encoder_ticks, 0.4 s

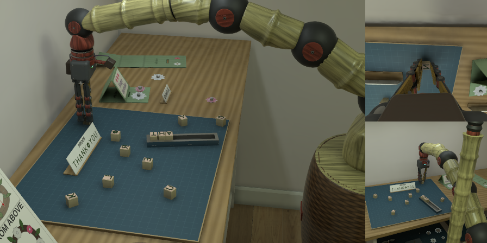R joints 5 57 6 42 0 74 -9, 852 -77 42, 1 -1 -100, 6 -100 1, 23. Torso joints 120. Base. Camera 331 1352 811, 14 -87 -47, -99 -16 1
2108,2693,2116,2526,2046,2895,1950,23,120,0,0,2048

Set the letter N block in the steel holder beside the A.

2108,2689,2118,2530,2046,2892,1951,20,120,0,0,2048
